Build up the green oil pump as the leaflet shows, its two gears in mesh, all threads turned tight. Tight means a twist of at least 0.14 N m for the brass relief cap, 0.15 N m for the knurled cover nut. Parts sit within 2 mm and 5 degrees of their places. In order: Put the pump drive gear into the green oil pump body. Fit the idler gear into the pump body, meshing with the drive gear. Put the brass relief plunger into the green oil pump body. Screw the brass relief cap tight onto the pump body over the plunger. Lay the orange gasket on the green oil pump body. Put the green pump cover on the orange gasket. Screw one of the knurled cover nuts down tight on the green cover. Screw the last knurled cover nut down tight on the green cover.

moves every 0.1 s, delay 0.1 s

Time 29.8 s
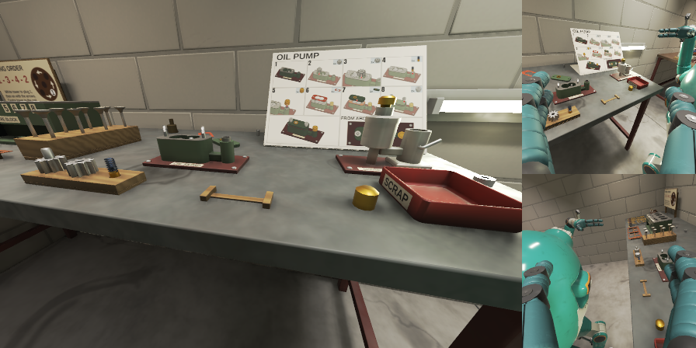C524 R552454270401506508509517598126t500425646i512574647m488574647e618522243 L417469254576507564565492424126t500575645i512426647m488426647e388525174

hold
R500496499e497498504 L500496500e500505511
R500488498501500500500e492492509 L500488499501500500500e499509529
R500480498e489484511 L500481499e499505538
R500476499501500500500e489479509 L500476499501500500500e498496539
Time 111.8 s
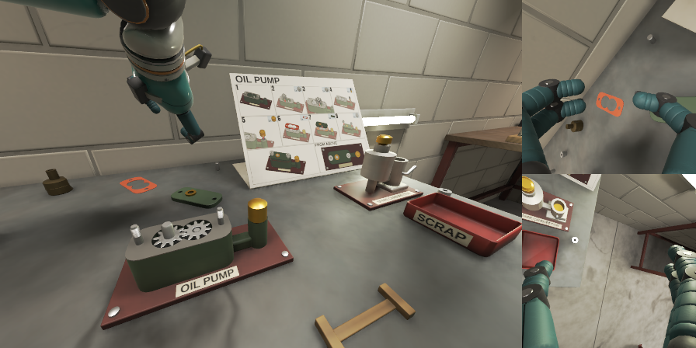C523 R597470321519581555569449552126t500425646i512574647m488574647e633452239 L451508338463557573574566486049t500533630i512468631m488468630e401464284

L466518512497465469500e483508491
L466525512494466469500e481516489
L466530512492466469500
L465534512489466470500
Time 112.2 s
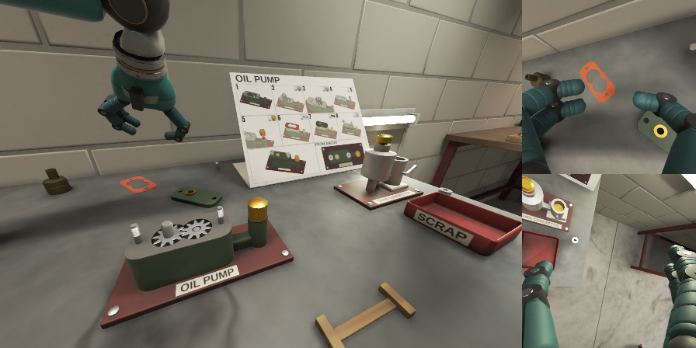C523 R597470321519581555569449552126t500425646i512574647m488574647e633452239 L436517342462579548592526530049t500533630i512468631m488468630e395464280

L464534512486466470500
L466533512484468472500
L468530511483470475500
L477522508486477481500
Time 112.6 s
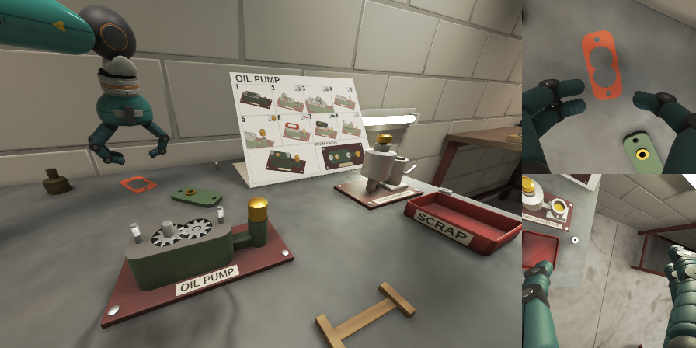C523 R597470321519581555569449552126t500425646i512574647m488574647e633452239 L422532347486598513571501571049t500533630i512468631m488468630e390472276

L485514505491485489500
L493506502496493495500
hold
hold
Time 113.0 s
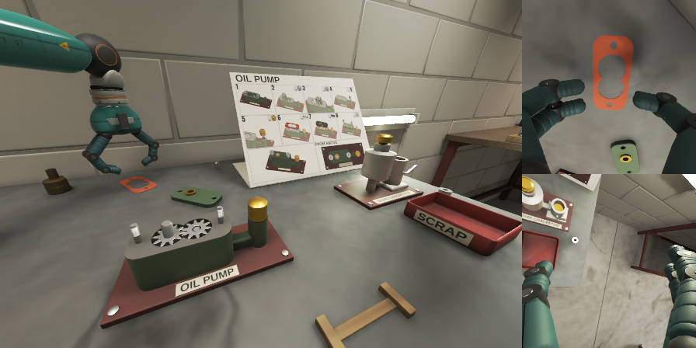C523 R597470321519582555569449552126t500425646i512574647m488574647e633452239 L417538348501600500556500583049t500533630i512468631m488468630e392476278

L500503501
L500506502
L501509502499500501500
L501511502
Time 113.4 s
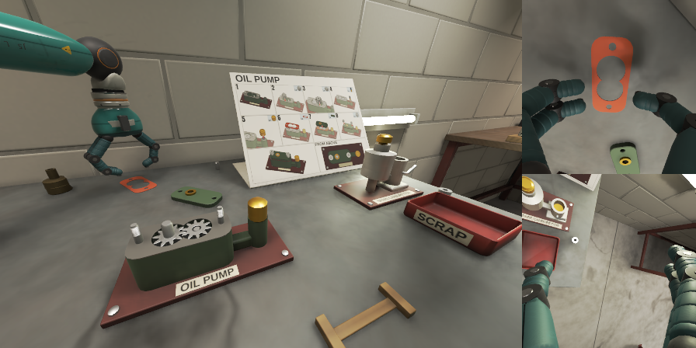C523 R597470321519582555569449552126t500425646i512574647m488574647e633452239 L416539349500600500556500583049t500533630i512468631m488468630e393477278

L501512501
L500513500
L500513500
L500512500
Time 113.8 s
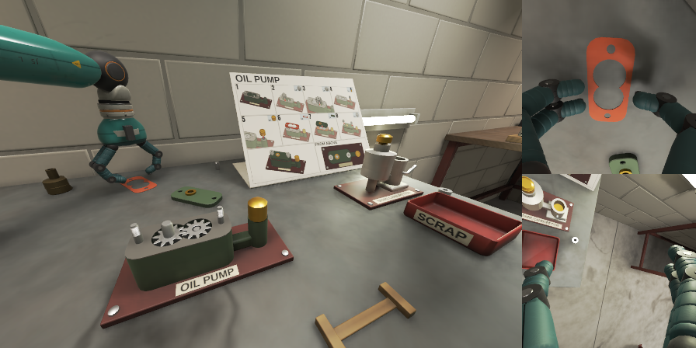C523 R597470321519582555569449552126t500425646i512574647m488574647e633452239 L417545349499600499556501583049t500533630i512468631m488468630e394479279

L500510500
L500507500
L500504500
hold
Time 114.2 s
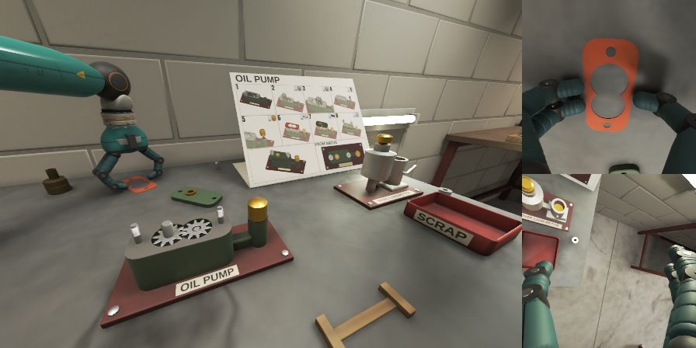C523 R597470321519582555569449552126t500425646i512574647m488574647e633452239 L417549349500600500556501583048t500533630i512468631m488468630e395481279

L500501500
hold
Lt500496500i500504500m500504500
Li500505500m500505500
Li500505500
Li500501500m500501500
Lt500495499i500502499m500502499
hold
Lt500494499i500503499m500503499
Lt500495499
hold
L500502499
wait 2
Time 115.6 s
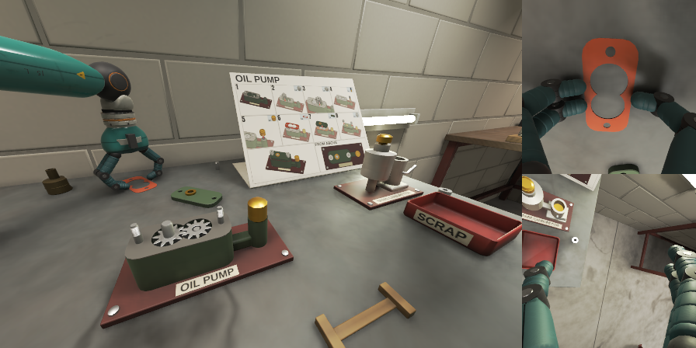C523 R597470321519582555569449552126t500425646i512574647m488574647e633452239 L417549349500600500556500583045t500531630i512469631m488469631e395481279

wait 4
L500501500
L500499500
L500494499
L501487498
L507476493500496500500
L516468484500492500500
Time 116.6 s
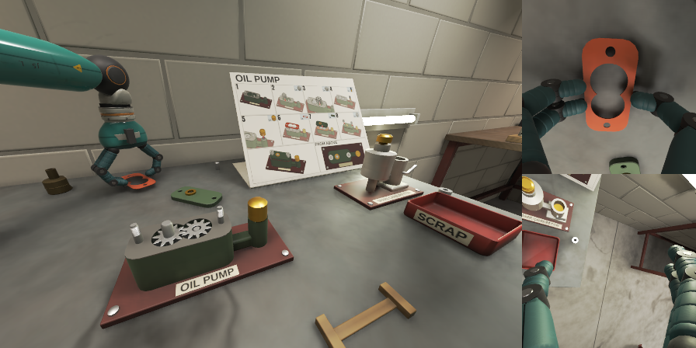C523 R597470321519582555569449552126t500425646i512574647m488574647e633452239 L417545348499600500555501583045t500531630i512469631m488469631e394480278

L526463473500487500500
L533465464500483500500
L536473461500482500500
L538482459500481500500
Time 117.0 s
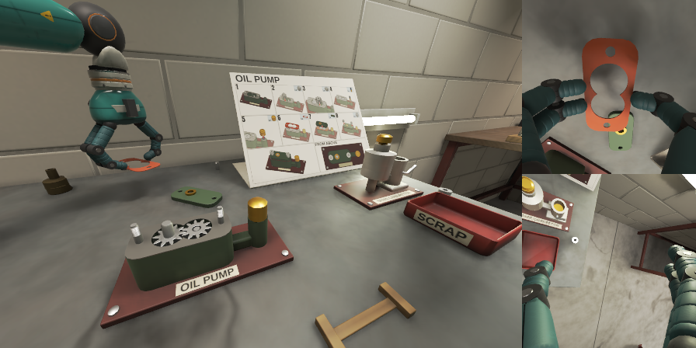C523 R597470321519581555569449552126t500425646i512574647m488574647e633452239 L430529336499600500537500593045t500531630i512469631m488469631e388474275

L539491459500480499500
L539498459499480499500
L539501459499480499500
L538501460500481500500
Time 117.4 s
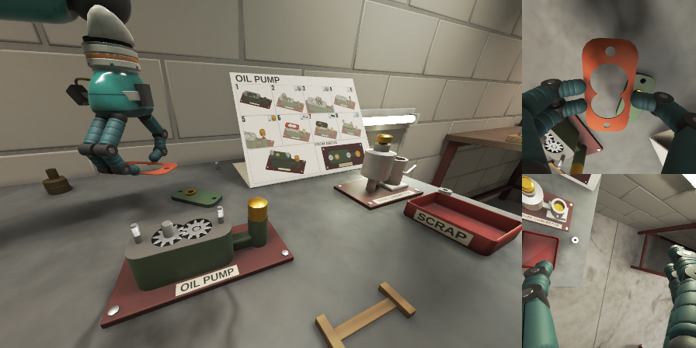C523 R597470321519582555569449552126t500425646i512574647m488574647e633452239 L447526318499600500508500600045t500531630i512469631m488469631e387473274

L538501459500481500500
L538501460499481499500
L537501462499481499500
L534501465500482500500
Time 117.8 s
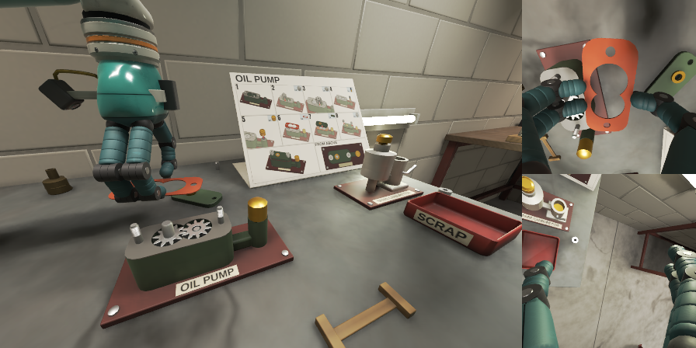C523 R597470321519582555569449552126t500425646i512574647m488574647e633452239 L464526300500600500479500598045t500531630i512469631m488469631e392477278

L525500473500487500500
L516500483500492499500
L507501492500495499500
L502501498
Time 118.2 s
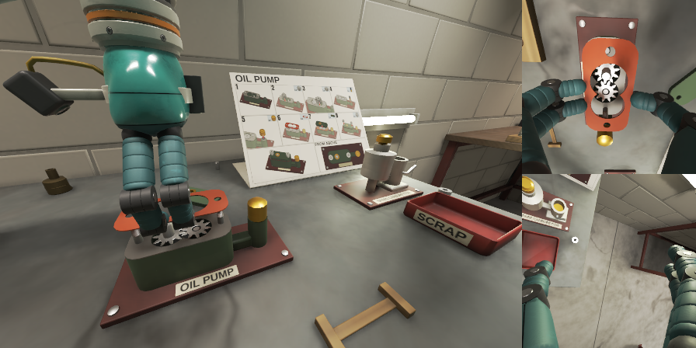C523 R597470321519582555569449552126t500425646i512574647m488574647e633452239 L474526290500600501463499593045t500531630i512469631m488469631e400479282

L500500500499500500500
hold
hold
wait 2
L500502501499500500500
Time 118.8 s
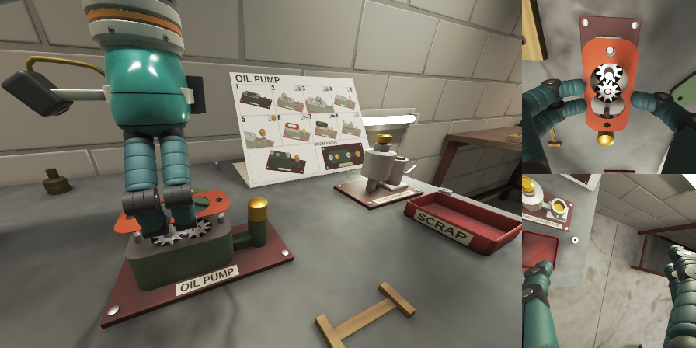C523 R597470321519582555569449552126t500425646i512574647m488574647e633452239 L474526290500600500462500592045t500531630i512469631m488469631e401480282

L500504501
L500507500
L500509500
L500510500
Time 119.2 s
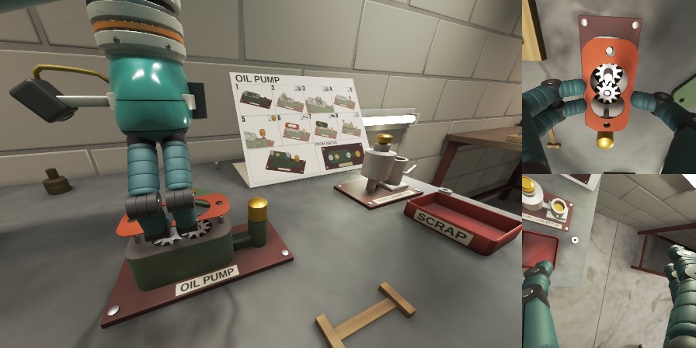C523 R597470321519582555569449552126t500425646i512574647m488574647e633452239 L474528290500600499462501592045t500531630i512469631m488469631e401481282

L500510500
L500509500
L500508500
L500507500
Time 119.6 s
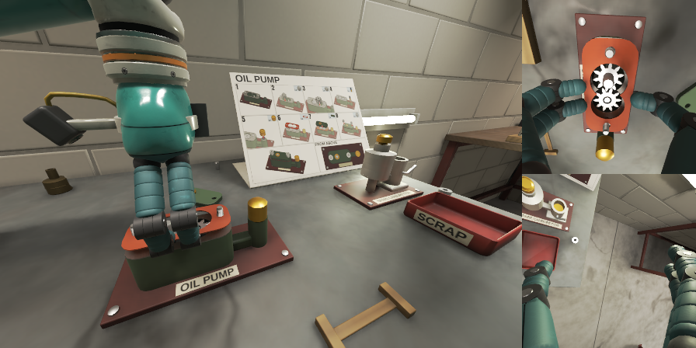C523 R597470321519582555569449552126t500425646i512574647m488574647e633452239 L474532290500600499462501592044t500530630i512470631m488470630e401483282

L500508500
L500508500
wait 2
L500506500
L500504500
L500500500
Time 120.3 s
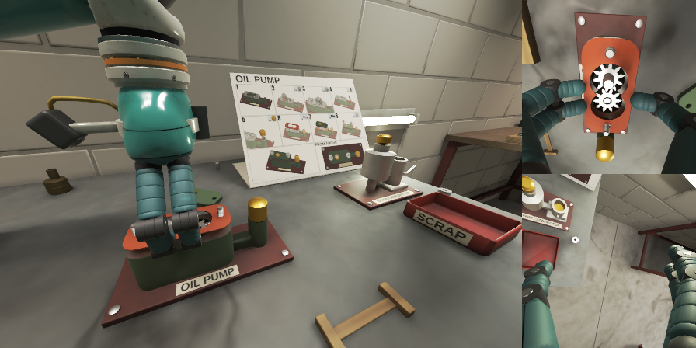C523 R597470321519582555569449552126t500425646i512574647m488574647e633452239 L474533290500600499462501592044t500531629i512470629m488470629e401483282

L500495500e499493501
L500491500
L500489500
L500493500
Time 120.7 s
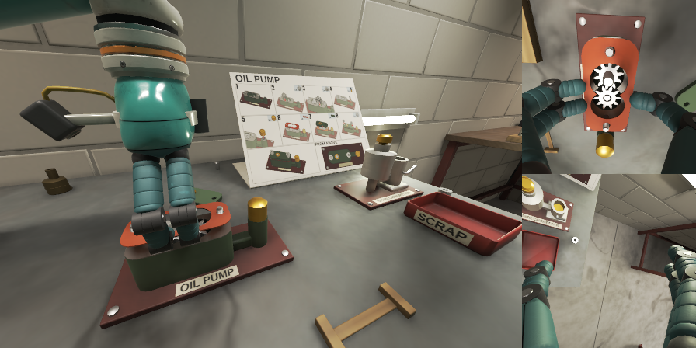C523 R597470321519581555569449552126t500425646i512574647m488574647e633452239 L474530290500600499462501592044t500530630i512469631m488470631e401481282

L500495500
hold
hold
hold
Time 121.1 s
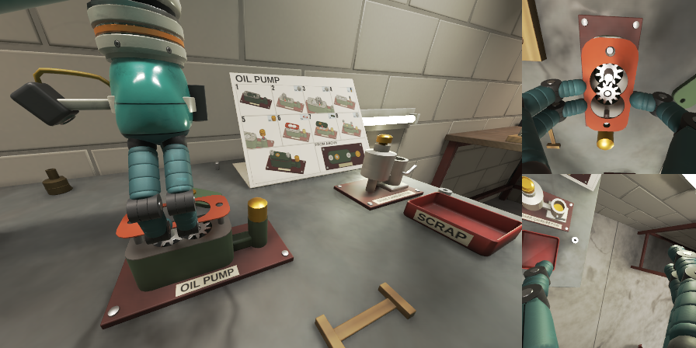C523 R597470321519581555569449552126t500425646i512574647m488574647e633452239 L474528290500600499462501592044t500530630i512469631m488470631e401480282

L500500500500500499500
L500501500
L500503500
L500505500
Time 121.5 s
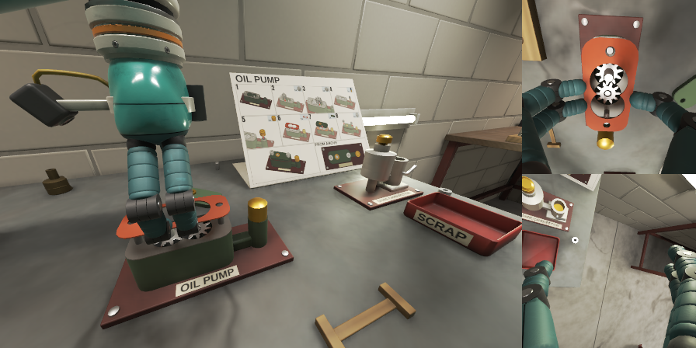C523 R597470321519581555569449552126t500425646i512574647m488574647e633452239 L474528290501600499462501592044t500530630i512469631m488470631e400480282

L500508500
L500510499500501499500
L500510499
L500510500500500500500
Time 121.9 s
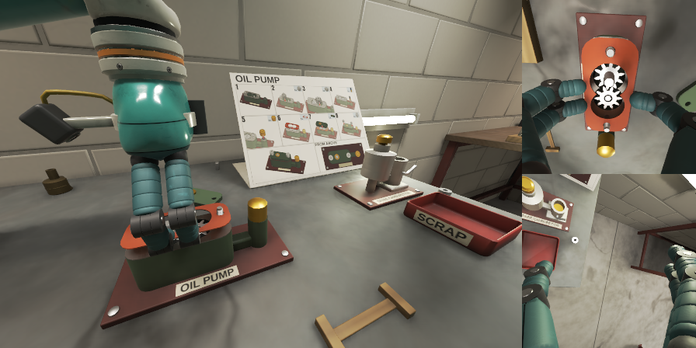C523 R597470321519582555569449552126t500425646i512574647m488574647e633452239 L474532290502600499463501593044t500530630i512469631m488470631e400482281

L500508500
L500505500
hold
hold
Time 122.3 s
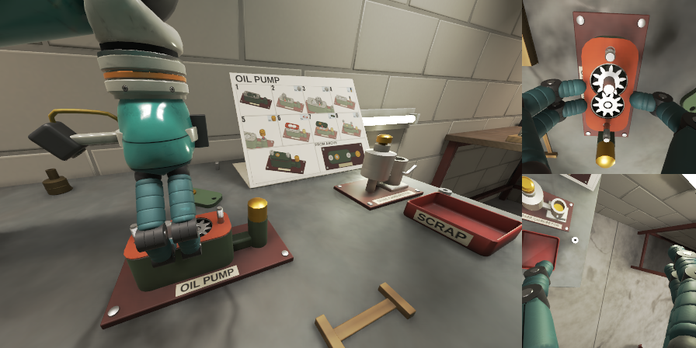C523 R597470321519582555569449552126t500425646i512574647m488574647e633452239 L474535290501600499462501593044t500530630i512469631m488470631e400484281

hold
Lt500498500i500501501m500501501
Lt500502502i500498503m500498503
Lt500505503i500495504m500495504
Lt500507504i500495504m500494504
Li500494505
Li500493505m500499501
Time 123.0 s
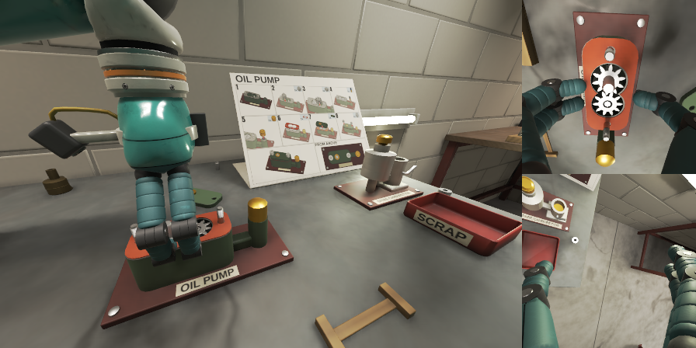C523 R597470321519582555569449552126t500425646i512574647m488574647e633452239 L474534290501600499463502593051t500535633i512469632m488465635e400484281

Li500492505
Li500491505
Li500490505
L501502499i500489505
L501494499i500492503
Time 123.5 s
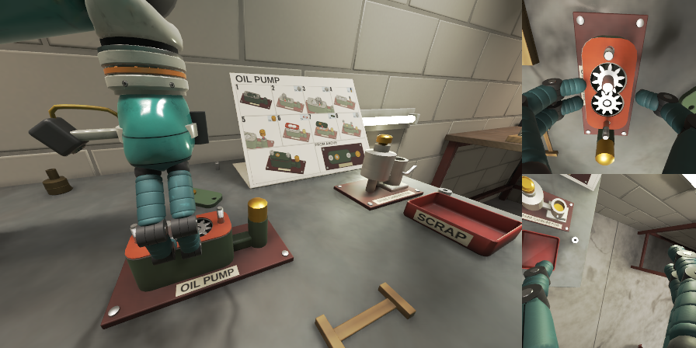C523 R597470321519582555569449552126t500425646i512574647m488574647e633452239 L474534290501600499463502593054t500537634i512467635m488465635e400483281

L500482502i500502498
L497477508501503500500i500505497
L494479517500508500500t500499500
L491487531500515500500
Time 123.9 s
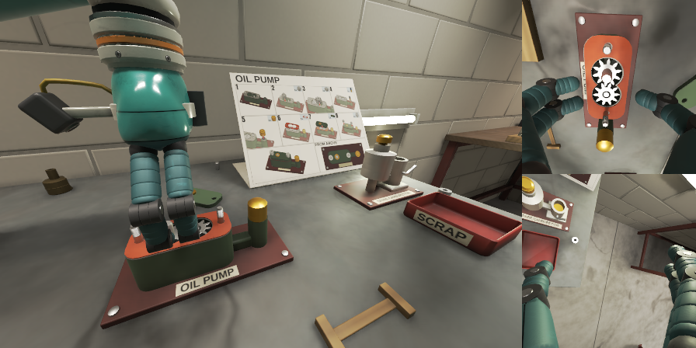C523 R597470321519581555569449552126t500425646i512574647m488574647e633452239 L474528291501600499464501593057t500537634i512463636m488465635e400480282

L488496544500521501500
L485504552500525501500
L484510555501527500500
L485518553501526500500
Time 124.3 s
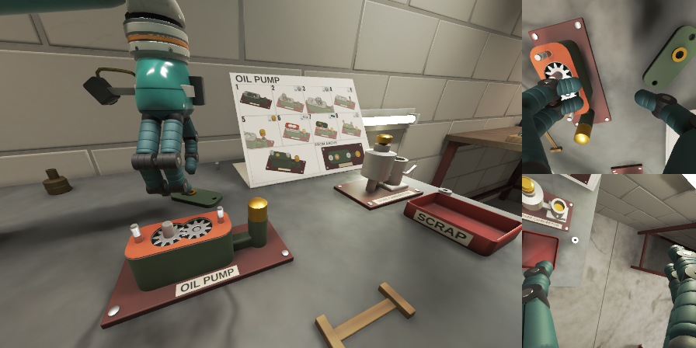C523 R597470321519581555569449552126t500425646i512574647m488574647e633452239 L468526309501600499493501600055t500536634i512464635m488465635e399476282

L486524549501524501500
L489522536501518501500
L493515523501512501500
L497508510
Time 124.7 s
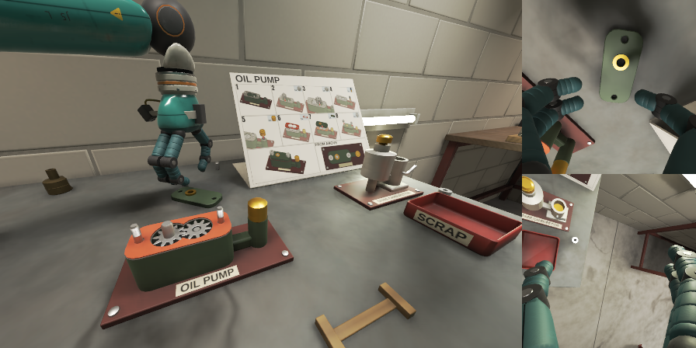C523 R597470321519582555569449552126t500425646i512574647m488574647e633452239 L462534329500600499526501596055t500536634i512464635m488465635e403478284

hold
L500501500
hold
L500501500
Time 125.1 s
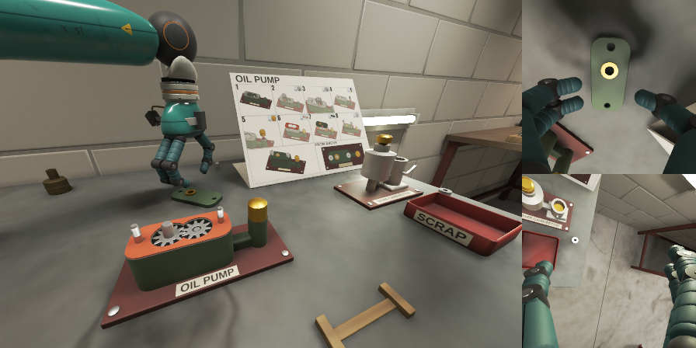C523 R597470321519581555569449552126t500425646i512574647m488574647e633452239 L461536332500600500531500595055t500536634i512464635m488465635e404479284

L501503500
L501506500499501500500
L501510500
L501513499499501500500
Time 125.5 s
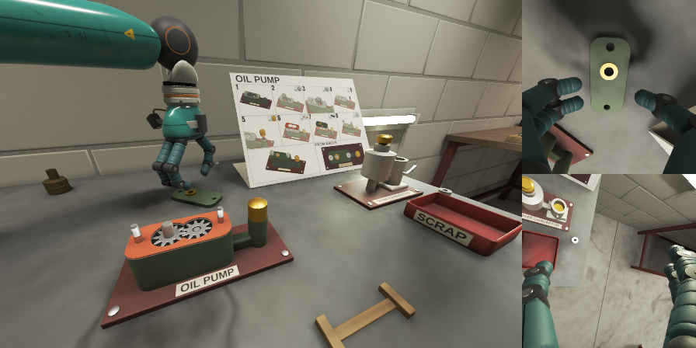C523 R597470321519582555569449552126t500425646i512574647m488574647e633452239 L461538332500600499532501595055t500536634i512464635m488465635e405480284

L500515499
L500514500
L500514500
L500514500
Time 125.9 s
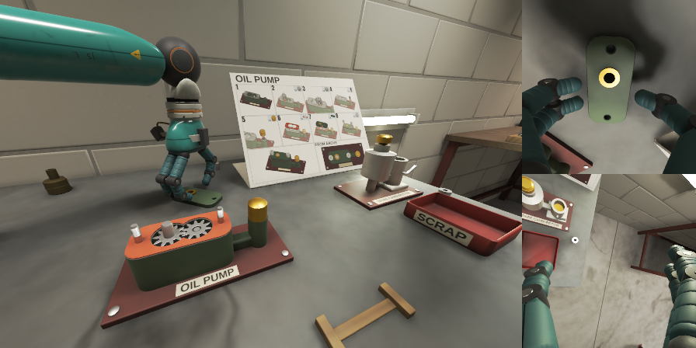C523 R597470321519582555569449552126t500425646i512574647m488574647e633452239 L461544332500600498532502595055t500536634i512464635m488465635e405482284

L500511500
L501508500
Lt500501500
L500505499
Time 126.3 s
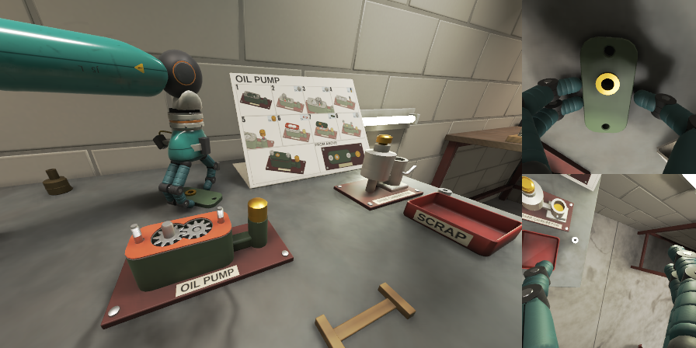C523 R597470321519581555569449552126t500425646i512574647m488574647e633452239 L462548332500600499532501595054t500535633i512464635m488465635e406485284

L500504499499500500500
hold
Lt500499499i500505496m500504496
Lt500496497m500505496
Li500499500m500499500
Lt500497499i500499500m500499500
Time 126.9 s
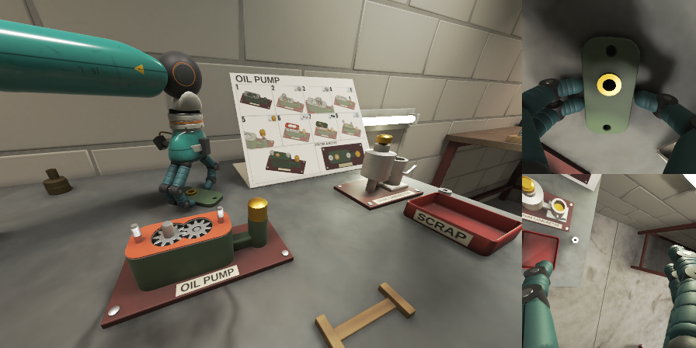C523 R597470321519582555569449552126t500425646i512574647m488574647e633452239 L462548332500600499532501595050t500535631i512467633m488467632e406485284

Lt500496501i500505499m500504499
Lt500490499i500510497m500510497
Lt500485497i500513496m500514496
Lm500512496
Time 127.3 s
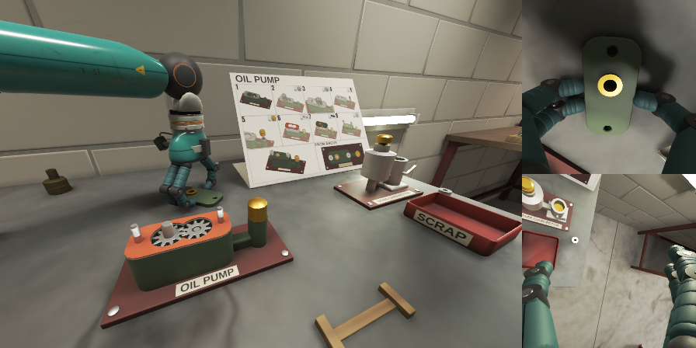C523 R597470321519582555569449552126t500425646i512574647m488574647e633452239 L462548332500600499532501595047t500533631i512469632m488469632e406485284

Lt500486495i500512495m500512495
Lt500486495
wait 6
L499499500
L499497500
L500492500
L501486499500499500500
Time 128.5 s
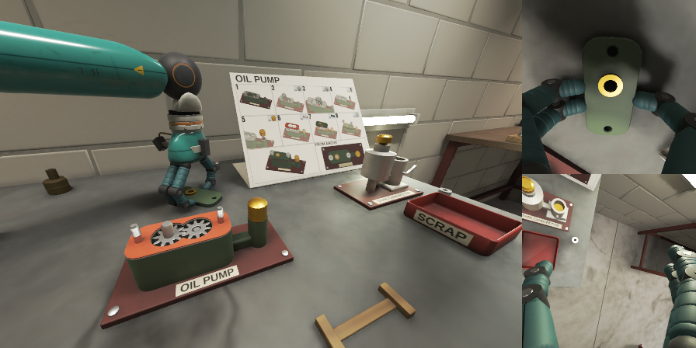C523 R597470321519582555569449552126t500425646i512574647m488574647e633452239 L461548332500600498532502595046t500533631i512469632m488469631e406485284

L504476491500495500500
L507466480500490500500
L510461466501484500500
L512463454501478500500
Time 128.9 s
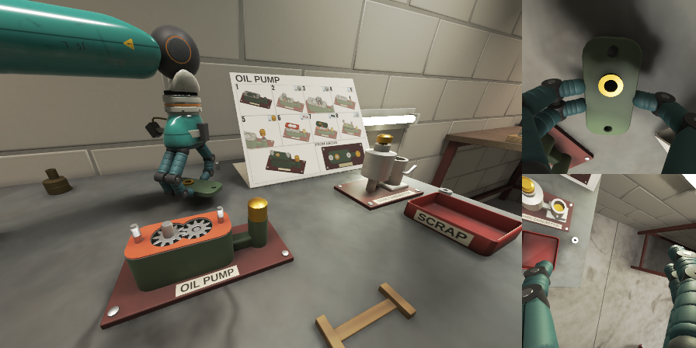C523 R597470321519582555569449552126t500425646i512574647m488574647e633452239 L463538327500600498525502597046t500533631i512469631m488470631e404481284

L514470449500475500500
L515478448500474500500
L515488449500475500500
L514496453500477500500
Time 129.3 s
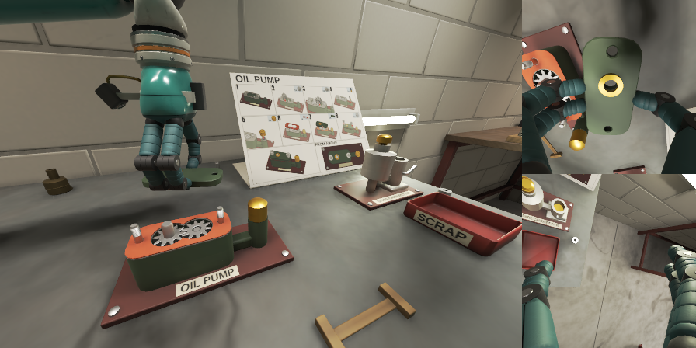C523 R597470321519582555569449552126t500425646i512574647m488574647e633452239 L469526306500600500489500599046t500533631i512469631m488470631e399477282

L510504465500483500500
L507507478500489500500
L503505489499494499500
hold
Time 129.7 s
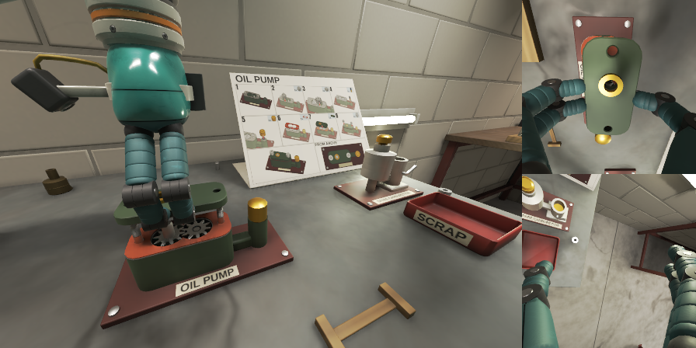C523 R597470321519582555569449552126t500425646i512574647m488574647e633452239 L473526291499600501463499593046t500533631i512469631m488470631e401480282

hold
hold
L502499500
L502500500
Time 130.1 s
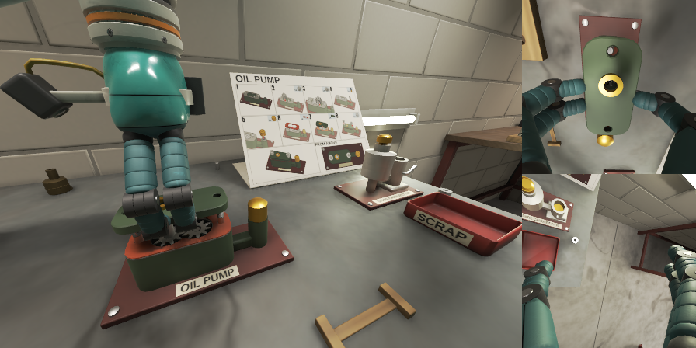C523 R597470321519582555569449552126t500425646i512574647m488574647e633452239 L474527290500600500462500592046t500533631i512469631m488470631e401480282

L502502500499501501500
L501505499
L501507499
L500510500e498502499
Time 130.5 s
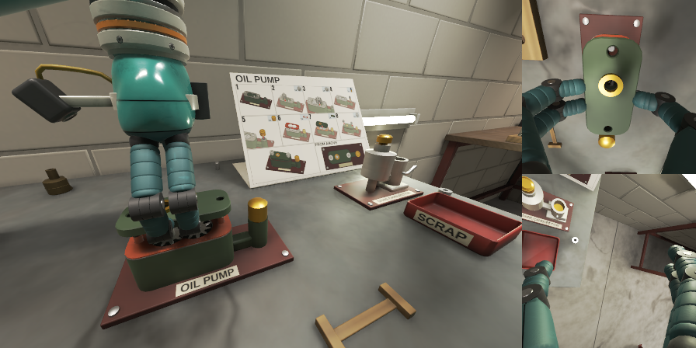C523 R597470321519582555569449552126t500425646i512574647m488574647e633452239 L474528290499600499463501593046t500533631i512469631m488470631e402481283

L500511500
L500509500
L500507500
L500504500
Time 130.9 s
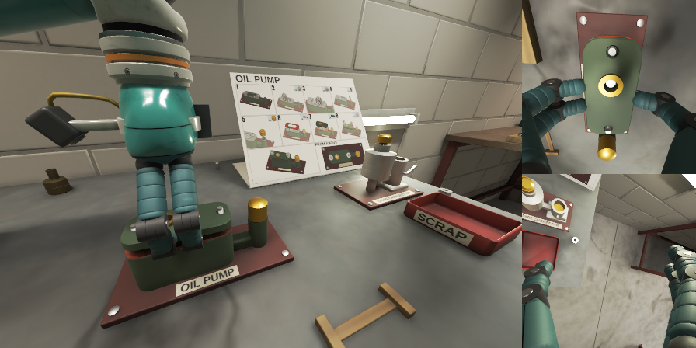C523 R597470321519582555569449552126t500425646i512574647m488574647e633452239 L474533290499600499463501593046t500533631i512470631m488470631e401483282

hold
L500500501
hold
hold
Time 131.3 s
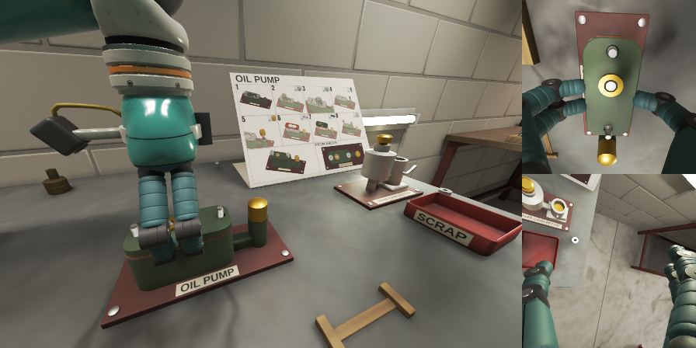C523 R597470321519581555569449552126t500425646i512574647m488574647e633452239 L474534290499600499463501593046t500533631i512470631m488470631e401483282

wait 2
L501501500t500487496i500510497m500510497
Lt500490500i500505503m500505503
Lt500507513i500488514m500488514
L500501500t500528516i500469516m500468516
Lt500540511i500462510m500461510
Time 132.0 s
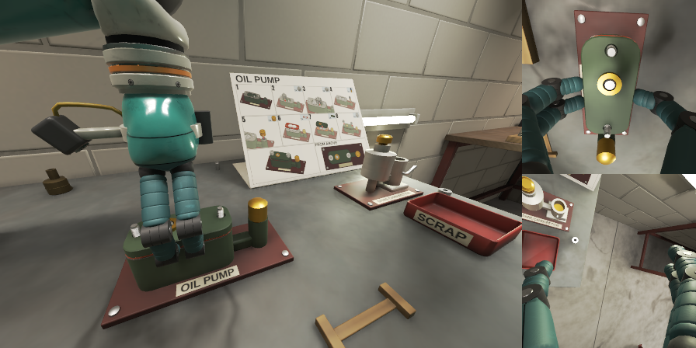C523 R597470321519582555569449552126t500425646i512574647m488574647e633452239 L475534290500600499462501593057t500536640i512462641m488462641e401483282

Li500474503m500474503
Lt500516498
Lt500506498i500494499m500495499
hold
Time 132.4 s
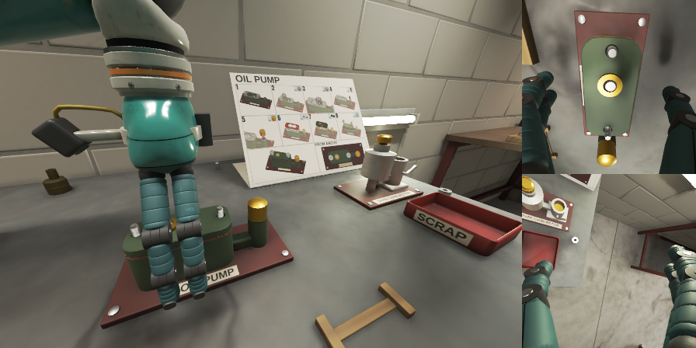C523 R597470321519582555569449552126t500425646i512574647m488574647e633452239 L474534290499600499462501593126t500573646i512429648m488429647e401484282

L500499500t500497499i500503499m500503499
L500494500t500488500i500511500m500511500
L500487500t500488500i500511500m500511500
L497476501502500500500t500490500i500511500m500511500
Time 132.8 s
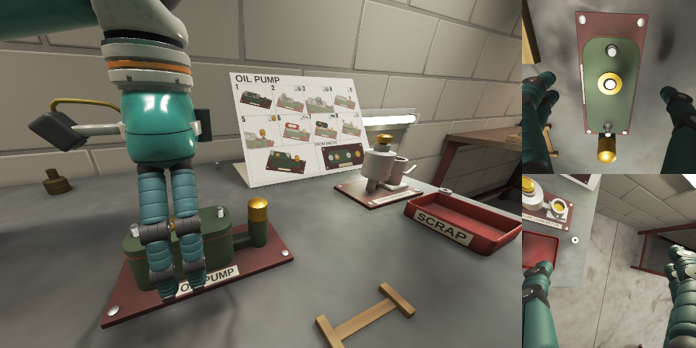C523 R597470321519582555569449552126t500425646i512574647m488574647e633452239 L474532290499600499463501593114t500566646i512435647m488435647e401483282

L491467502504500501500t500493500i500510500m500511500e493470501
L481462505509500502500t500495500i500510500m500511500e485458497
L472460508513500503500t500495500i500510500m500511500e478461490
L466460509514500504500t500494500i500511500m500511500e474468484
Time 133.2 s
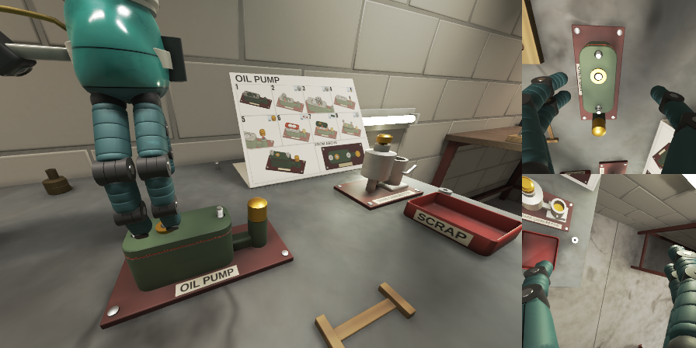C523 R597470321519582555569449552126t500425646i512574647m488574647e633452239 L468518292497600509463490592092t500557646i512447647m488448647e398471282

L463459510515500504500t500493500i500511500m500511500
L462462509514499504500t500492500i500511500m500511500
L462465509513499504500t500491500i500511500m500512500
L462474510512500503500t500491500i500512500m500512500
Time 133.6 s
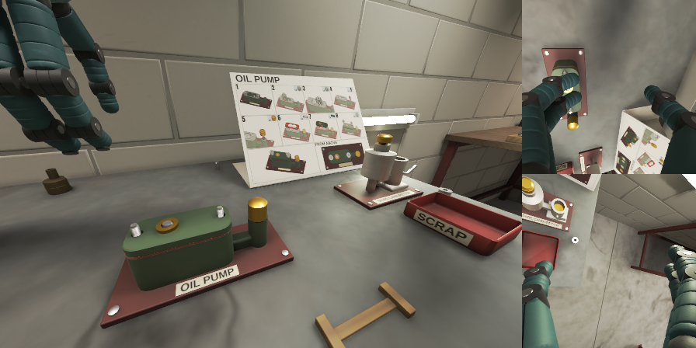C523 R597470321519582555569449552126t500425646i512574647m488574647e633452239 L452500296492595531463468587071t500549646i512460647m488461647e385458273

L461484510511500503500t500491500i500512500m500512500
L461493509509500503500t500491499i500512499m500507499
L462498509508500502500t500489499i500506499m500506499
L463500509507500502500t500488500i500505500m500504500
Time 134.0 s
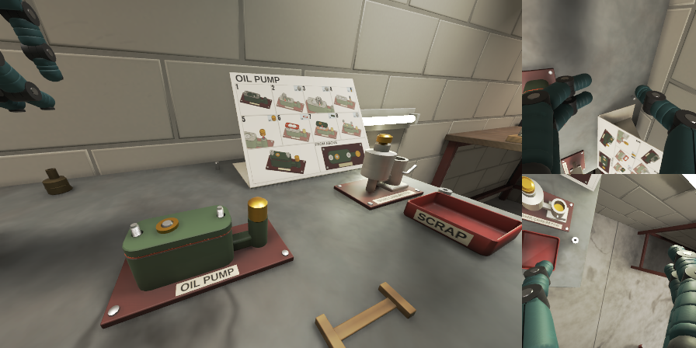C523 R597470321519582555569449552126t500425646i512574647m488574647e633452239 L435494300488588545465454581047t500538646i512474647m488474647e372452256

L463500509505500502500t500488500
L462501509504500501500t500498500i500504500m500503500
L462501509503500500500t500491497i500509497m500509497
L462500508t500497499i500502499m500502499
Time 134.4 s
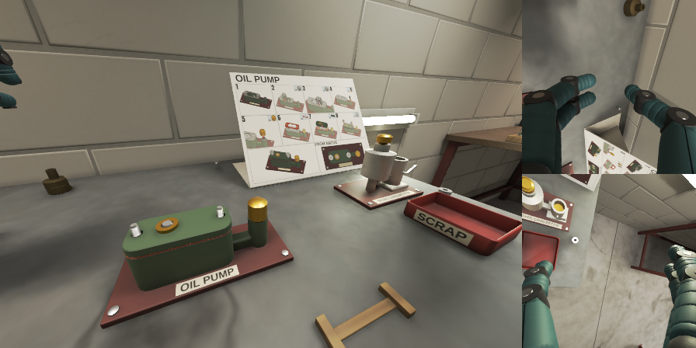C523 R597470321519582555569449552126t500425646i512574647m488574647e633452239 L418494304486584552466447577033t500527645i512478647m488478647e364448237

L463500508t500491498i500505499m500505499
L463500508499500500500t500501502i500496502m500496502
L462500508498500500500i500496501
L462500507496500499500m500496501
